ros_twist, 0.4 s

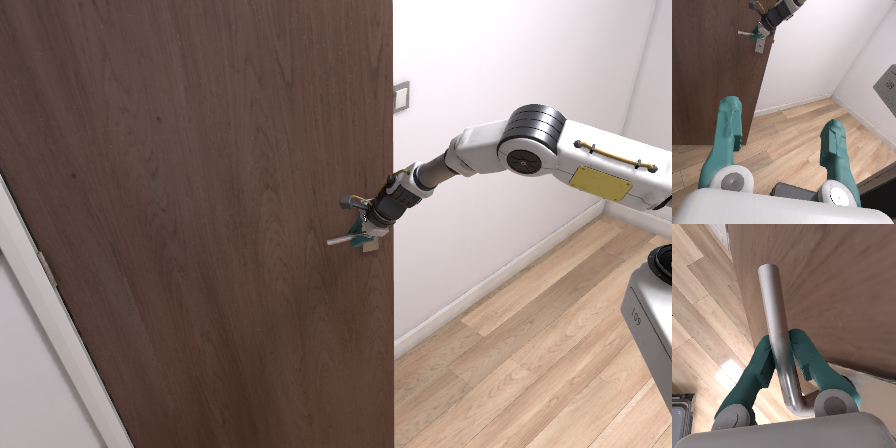R 618 -467 1016, 59 -19 -78, 31 -84 44, 7. L 419 161 1139, 9 -99 -12, -99 -10 6, 72. Camera 505 485 1698, 13 -82 -56, -99 -12 -7

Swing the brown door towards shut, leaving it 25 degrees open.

right_twist: {linear: {x: -0.001, y: 0.001, z: 0.000}, angular: {x: 0.00, y: -0.01, z: 0.00}}
right_gripper: {position: 0.047}
left_twist: {linear: {x: 0.000, y: -0.001, z: 0.000}, angular: {x: 0.00, y: 0.00, z: 0.00}}
left_gripper: {position: 0.072}
